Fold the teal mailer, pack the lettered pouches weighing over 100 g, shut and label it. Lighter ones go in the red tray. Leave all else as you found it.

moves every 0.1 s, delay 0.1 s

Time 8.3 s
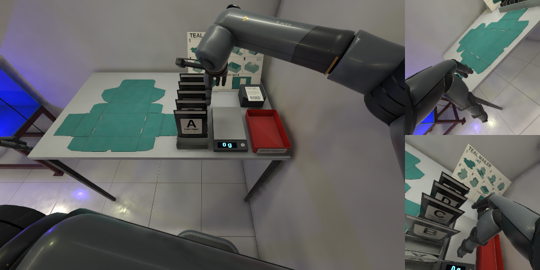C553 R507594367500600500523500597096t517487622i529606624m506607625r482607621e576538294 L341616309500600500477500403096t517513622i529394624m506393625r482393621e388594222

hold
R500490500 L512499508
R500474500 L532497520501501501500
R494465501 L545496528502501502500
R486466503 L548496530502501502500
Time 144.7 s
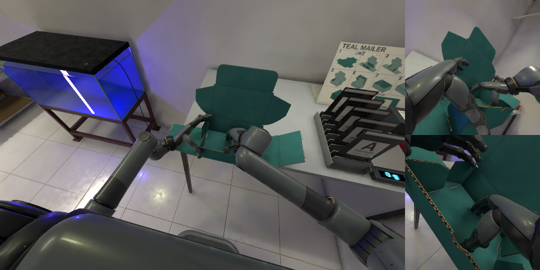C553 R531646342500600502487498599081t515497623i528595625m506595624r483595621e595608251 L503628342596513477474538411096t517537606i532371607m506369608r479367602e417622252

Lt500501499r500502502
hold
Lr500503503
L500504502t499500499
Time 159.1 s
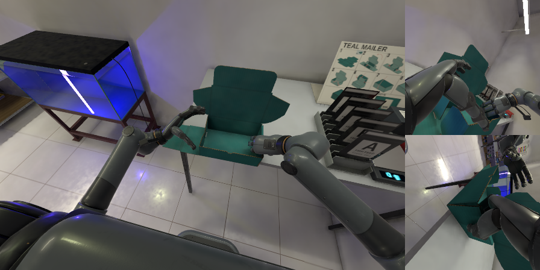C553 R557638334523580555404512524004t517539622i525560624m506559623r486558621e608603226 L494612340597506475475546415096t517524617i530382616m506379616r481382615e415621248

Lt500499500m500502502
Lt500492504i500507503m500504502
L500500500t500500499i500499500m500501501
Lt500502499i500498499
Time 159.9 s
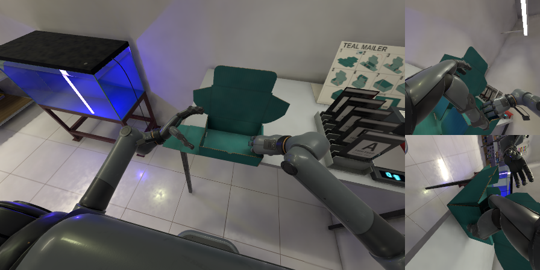C553 R557637334523580555404512523004t517539622i525560624m506559623r486558621e608603226 L493612339597505475475547415096t517524617i530383617m506383619r481383615e414621248

L500500499
Rm500490495
Rt504526488i499482493m500491496
Rt501511496i499492498m500496499r500498499
Rt500499500i500501500m500501500r500501500
hold
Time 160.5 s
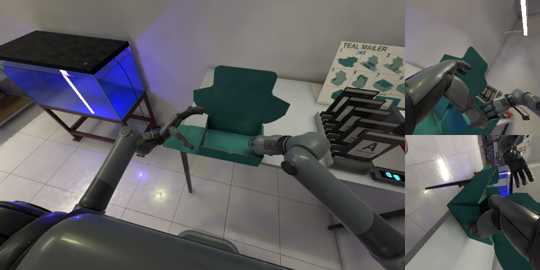C553 R557637334523580555404512524005t517538622i525560625m506559624r486558621e608603226 L493612339597505475475547415096t517523616i530383617m506383619r481383615e414621247

Rt500499500i500502500m500502500r500502500
Rt500499500i500502500m500502500r500503500
Rt500498500i500503500m500503500r500504500
Rt500498499
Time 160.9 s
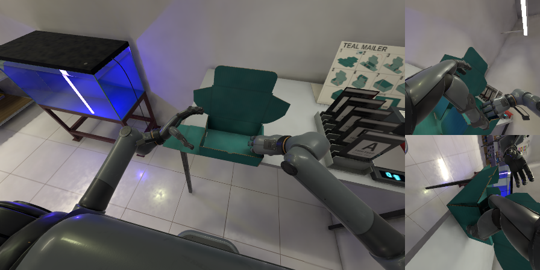C553 R557637334524580555404512524010t517536622i525563625m506562624r486561621e608603226 L493612339597505475475547415096t517523616i530383617m506383619r481383615e414621247

Ri500501500m500501500
Rt500496501r500503500
Rt500495502m500501501
R501500504
R503500511t500497501
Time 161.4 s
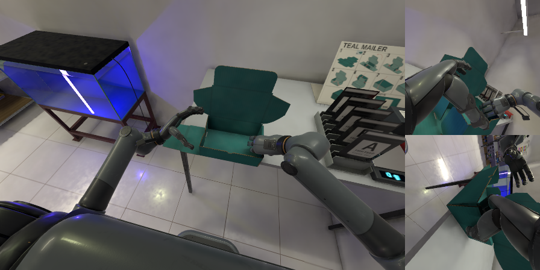C553 R557637334524580555404512524016t517532623i525565625m506564624r486565621e608603226 L493612339597505475475547415096t517523616i530383617m506383619r481383615e414621247

R503499515
R503500515
R503500515
R503500514
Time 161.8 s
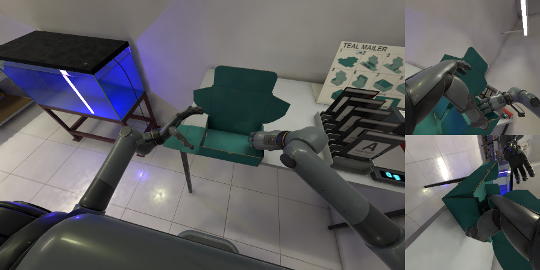C553 R558637340524580554404512524019t517529624i525565625m506565625r486566621e607602231 L493612339597505475475547415096t517523616i530383617m506383619r481383615e414621247

R502499510
R501499504
hold
hold
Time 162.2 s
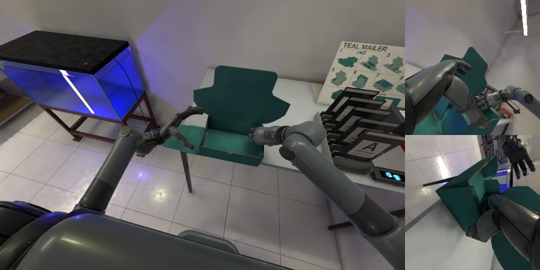C553 R559637344524580554404512524019t517529624i525565625m506565625r486566621e607602234 L493612339597505475475547415096t517523616i530383617m506383619r481383615e414621247

Rt500502500i500498500m500498500r500498500
Rt500505500i500495500m500495500r500495500
Ri500495500m500495500r500495500
Rt500505500i499494500m500495500r500494500
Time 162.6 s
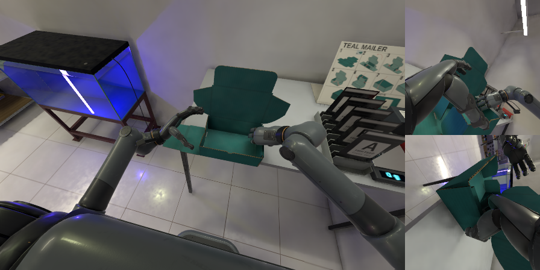C553 R559637344524580555404512524017t517530624i525564625m506564625r486565621e607602234 L493612339597505475475547415096t517523616i530383617m506383619r481383615e414621247

Rt500504500i500500499m500495500r500494500
Rt500504500i500501500m500494500r500494500
R500502500t500501499i500498499m500499499r501494500
R500505500t500505498i500495499m500499498
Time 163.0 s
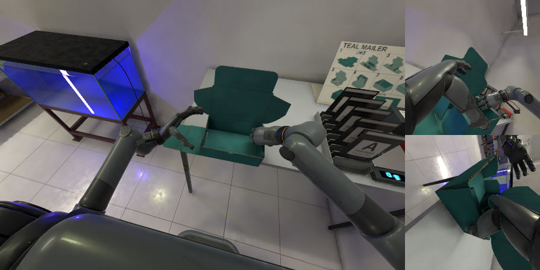C553 R559637344524580555404512524008t517534624i525560625m506558625r487557621e607602234 L493612339597505475475547415096t517523616i530383617m506383619r481383615e414621247

R500508500t501509497i499493498m500498498r500498499
R501509500i500495499r500497499
R501510499m500499500
R501511499t502508498i500497499r500498499
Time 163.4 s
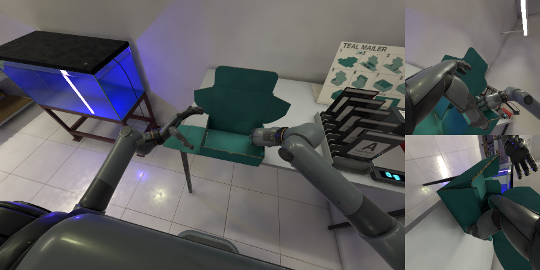C553 R559639344524580555404512524006t516535623i524557624m506556624r487554621e607603234 L493612339597505475475547415096t517523616i530383617m506383619r481383615e415621247

R501511500
R501511500i500497499
R501511500
R501511500
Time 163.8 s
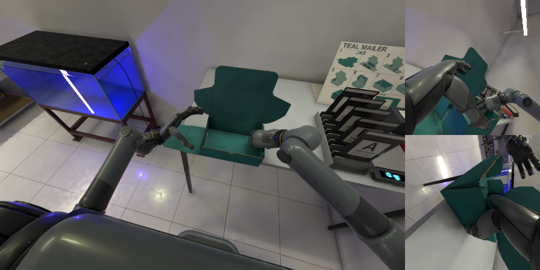C553 R559642344524580555404512524006t516534623i524557624m506557624r487554621e606603234 L493612339597505475475547415096t517523616i530383617m506383619r481383615e415621247

R501511500
R501511500
R501513500
R501514500
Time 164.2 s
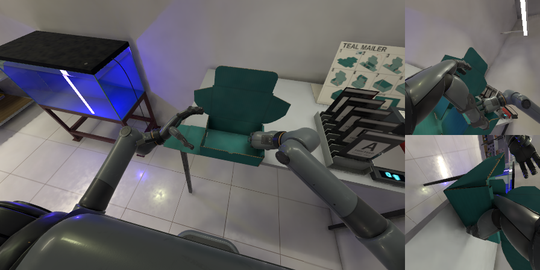C553 R559644344523580555404512524006t516534623i524557624m506557624r487554621e606604234 L493612339597505475475547415096t517523616i530383617m506383619r481383615e415621248

R501516500
R502517499
R502518499
hold
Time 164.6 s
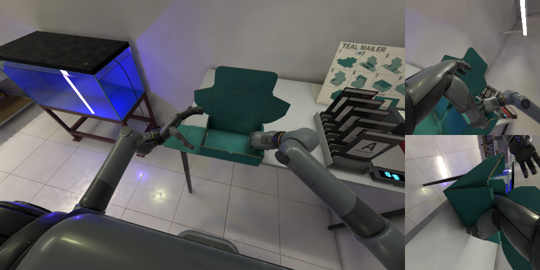C553 R559644345523580555403511523006t516534624i524556624m506556624r487554621e606604235 L493612339597505475475547415096t517523616i530383617m506383619r481383615e415621248

R502519499
hold
L501501503
hold
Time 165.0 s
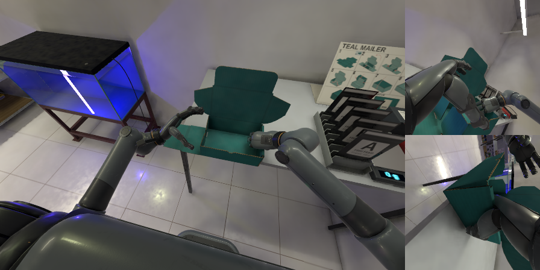C553 R559644345523580555403511523006t516533624i524555623m506556624r487553621e606604235 L493612339597505475475547415096t517523616i530383617m506383619r481383615e415621248

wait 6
R502519500500501499500
R503518501502501498500
R503518502504500497500
R503517504505500497500
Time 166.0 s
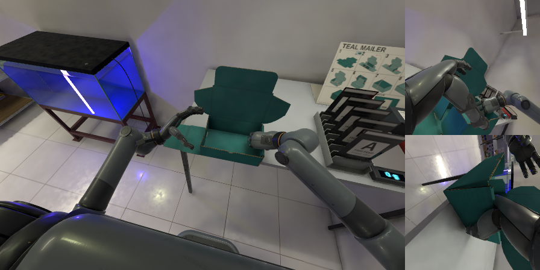C553 R559644345523579556404511524006t516533624i524555623m506556624r487553621e606604235 L493611339597505475475547415096t517523616i530383617m506383619r481383615e415621248

R503517504507500498500
R504516505508500498500
R504516505508500497500m500499500
R504517505i500497499
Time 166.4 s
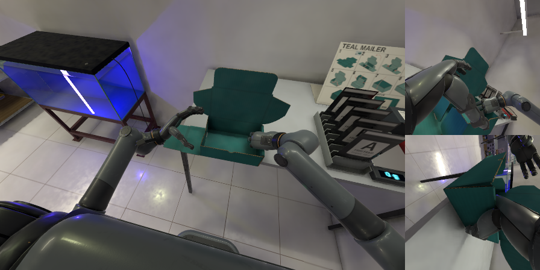C553 R559644346524577560404512524006t518534624i524556624m506556624r487554621e605605234 L493611339597505475475547415096t517523616i530383617m506383619r481383615e415621248

hold
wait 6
Lt500498501i500502502m500501500
Lt500495503i499506504m500504502r500503502
Lt500492505i499510506m500508505r501506504
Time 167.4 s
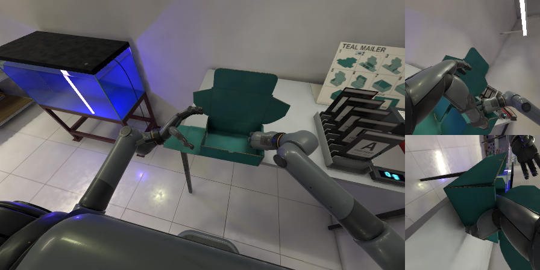C553 R559644346525576560404512524006t518534624i524556624m506556624r487554621e605605234 L493611339597505475475547415096t517523617i530383617m506383619r481383615e415621249

Lt500491504m500509505r501508505
Lr501508504
Lm500503502
Lm500501501
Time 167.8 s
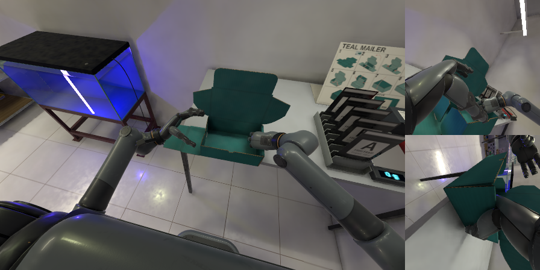C553 R559644346525576560404512524006t518534624i524556624m506556624r487554621e605605234 L493611339597505475475547415096t517513621i529393623m506392624r482392620e415621249

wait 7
Rt499508498
Rt500504499i500499500r500499500
Rt500499500i500501500m500501500r500501500
Rt500499500i500501500
Rt500498500i500502500m500502500r500502500
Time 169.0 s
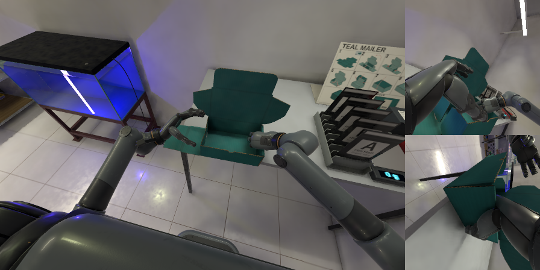C553 R559644347524576561404512524008t518532624i524557624m506557624r487555621e605605234 L493611339597505475475547415096t517513622i529393623m506393625r482393621e415621249

Rt500498500i500503500m500503500r500503500
Rt500496500i500504500m500504500r500504500
Rt499494499i501506500m500508500r499509500
Ri501506500r499509500
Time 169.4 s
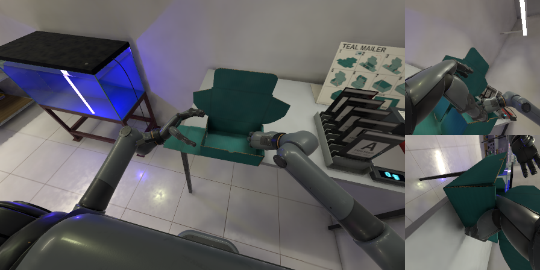C553 R559644347524575561404512524015t518529624i525561624m506560624r486558621e605605233 L493611339597505475475547415096t517513622i529393623m506393625r482393621e415621249

Rt498497499
Rt498497500i500505501m500502500r500504500
R504509498502500501500t499496500i501507501m500503500r500503500
R503497493499500505500i501508501
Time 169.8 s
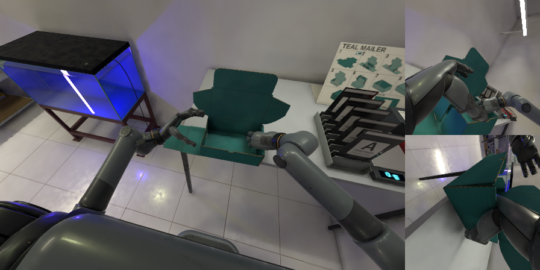C553 R559644347525575561404512524024t517525623i525564624m506566624r486566621e605605233 L493611339597505475475547415096t517513622i529393623m506393625r482393621e415621248

R503486490497500507500t500495500i501511501m500505500r500504500
R501476489496499508500m500503500
R500473491494499507500m500505500r500505500
R499474495492499506500t501500500i500499500
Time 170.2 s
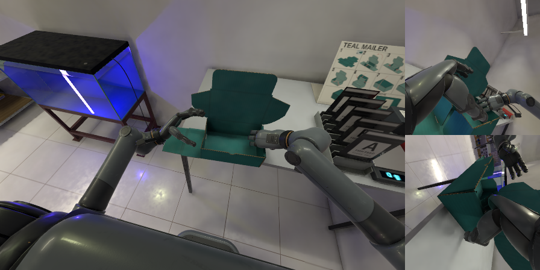C553 R559637341516582555403504523038t516519623i526575625m506571624r485571621e609601230 L492611339597505475475547415096t517513622i529393623m506393625r482393621e414621248

R499475499490499505500t501498500i500502500m500505500r500505500
R500475500489500504500t500499500i500501500m500502500r500502500
R500476500489500503500t500495500i500505500m500505500r500505500
R500479499488500503500t500499500i500501500m500501500r500502500
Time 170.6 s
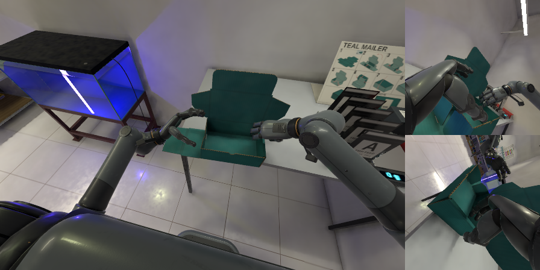C553 R559626339510590543403500522042t517518623i526576625m506576624r485576621e612595235 L492612339597505475475547415096t517513622i529393623m506393625r482393621e414621247

R498485500488501503500t500494500i501505500m500506500r499506500
R494492501488502503500t500499500i500501500m500501500r500501500
R482498502487503504500t500494500i501506500m500506500r499506500
R469500503487504504500t500499500i500501500m500501500r500501500
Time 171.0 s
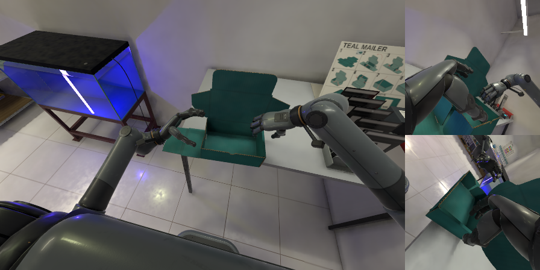C553 R557621339506596526403500524050t517513623i527580625m506580624r484580621e612592243 L492612339597505475475547415096t517513622i529393623m506393625r482393621e414621247

R464501504487505503500t500494500i501505500m500506500r499506500
R466503505487506503500t500494500i501505500m500506500r499506500
R477515506491502503500
R490531508496496502500
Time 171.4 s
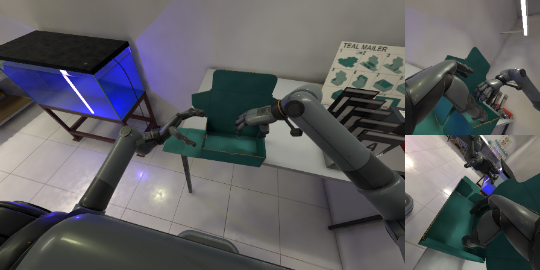C553 R543623340502600507405500531063t517507623i527586625m506587624r484587621e607593255 L493612339597505475475547415096t517513622i529393623m506393625r482393621e415621247

R498541507499493500500
R500543506500494500500
R500537504501496500500
R500526502
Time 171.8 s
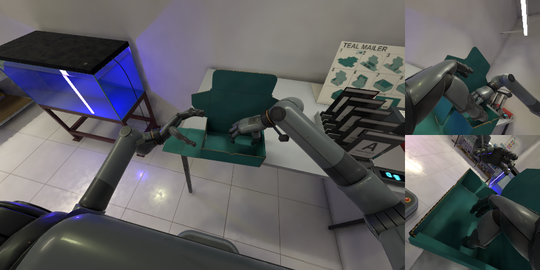C553 R541640343501600504403500523065t517506623i527587625m506588624r484588621e601596259 L492612339597505475475547415096t517513622i529393623m506393625r482393621e414621247

R500514500
R501505500
R501501500500500500500
hold
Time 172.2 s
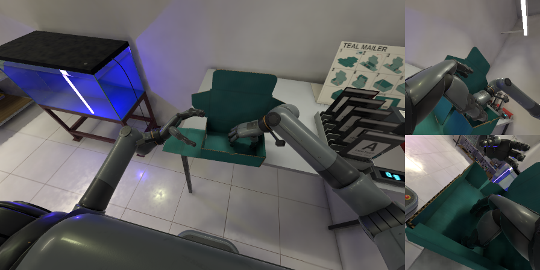C553 R541645344501600505402500522065t517506623i527587625m506588624r484588621e599598258 L492612339597505475475547415096t517513622i529393623m506393625r482393621e414621247

R500500500
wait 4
R500503500
R500506500
R500508499i500501500
R501510499
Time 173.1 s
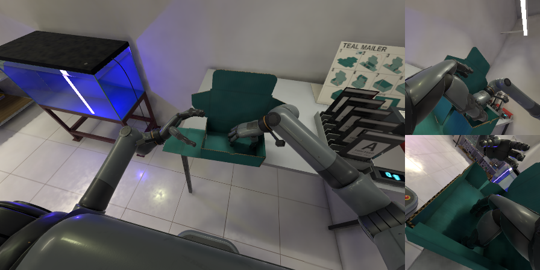C553 R541645344500600505402499522065t517506623i527587625m506588624r484588621e599599259 L493612339597505475475547415096t517513622i529393623m506393625r482393621e414621248

R501511499
R501512499
Rt500500501i500502500
hold
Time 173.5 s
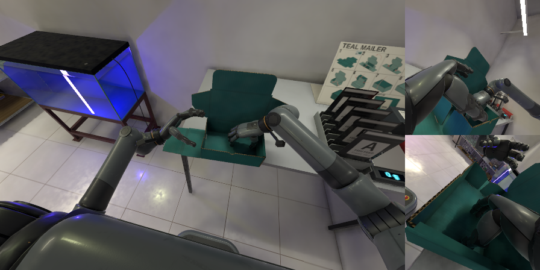C553 R541646345500600506402498522066t517505623i527587624m506588624r484588621e599599259 L493612339597505475475547415096t517513622i529393623m506393625r482393621e415621248

hold
Ri500503500
R501513499
R501514499t501501500
Ri500504501
Rt501501500
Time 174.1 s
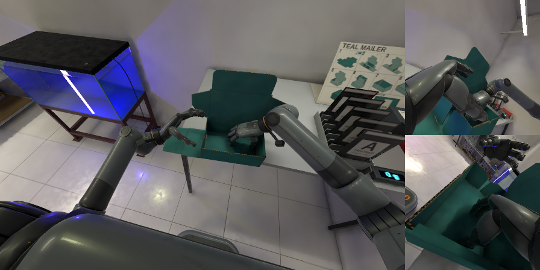C553 R541646345500600506402499522065t517505624i527586624m506588624r484588621e599599259 L493612339597505475475547415096t517513622i529393623m506393625r482393621e415621248

hold
Ri500505500
hold
hold
Ri501506500
R501514499
hold
hold
Ri501506500
hold
Ri501507500
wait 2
Ri501507499
hold
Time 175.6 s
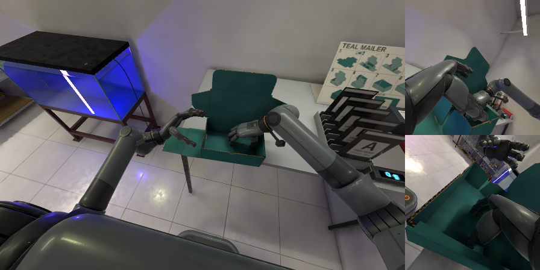C553 R541645345500600506402499522065t517506624i527587625m506588624r484588621e599599259 L493611339597505475475547415096t517513622i529393623m506393625r482393621e414621248

Rt501500500
hold
Ri501507500
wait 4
Ri501508500
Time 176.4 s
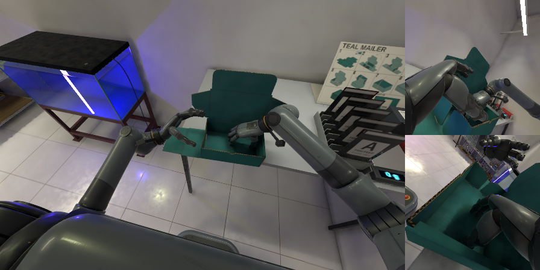C553 R541645345500600506402499522065t517506624i527587624m506588624r484588621e599599259 L493611339597505475475547415096t517513622i529393623m506393625r482393621e414621248

hold
Rt501499500
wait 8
Rt500498500
hold
hold
hold
hold
Ri501509499
hold
hold
Rt500498501i501507500
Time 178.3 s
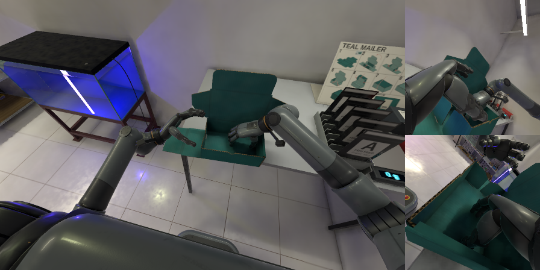C553 R541646345500600506402499522067t517505623i528590624m506588624r484588621e599599259 L493611339597505475475547415096t517513622i529393623m506393625r482393621e415621248

hold
Ri500505500
Rt501500500i500502500m500499500
Rt500508500i500495501m500497500
Rt501518499i499489501m500495500
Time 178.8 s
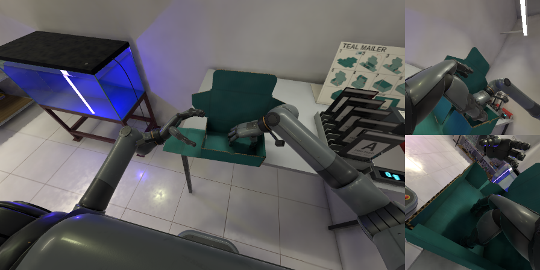C553 R541645345501600506402499522068t517505624i528592625m506588624r484588621e599599259 L493611339597505475475547415096t517513622i529393623m506393625r482393621e415621248

Rt501525497i499485500m500494499
Rt501522498i499486500
Rt502516499i499486500m500499500
R503514499t501502500i499490500m500502501
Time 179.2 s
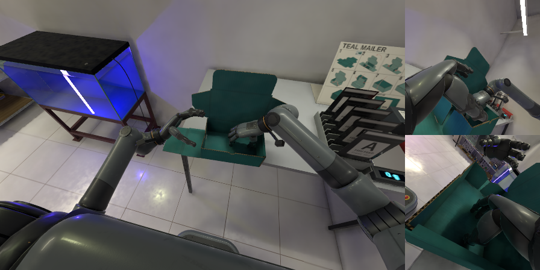C553 R541645345500600506402499522051t516518623i527590625m506582624r484588621e599599259 L493611339597505475475547415096t517513622i529393623m506393625r482393621e415621248

Rt501495501i499493500m500503501
Rt501492501i500495500m500503500
Rt501492501i500496500m500503500
Rt501491501i500497500
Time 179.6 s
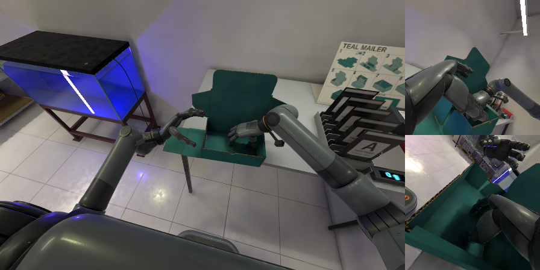C553 R541645345500600506402499522049t516520623i527588625m506584625r484588621e599599259 L493611339597505475475547415096t517513622i529393623m506393625r482393621e415621248

Rt501490501i500498500m500502500
Rt501489501i500499500
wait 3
Rt500488500
hold
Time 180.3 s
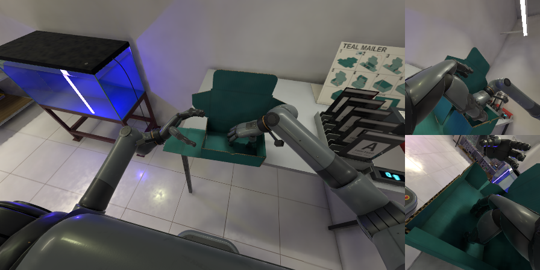C553 R541645345501600506402499522052t516519623i527587624m506587624r484588621e599599259 L493612339597505475475547415096t517513622i529393623m506393625r482393621e415621248

Rt500488501
R505515499
Ri500499501
hold
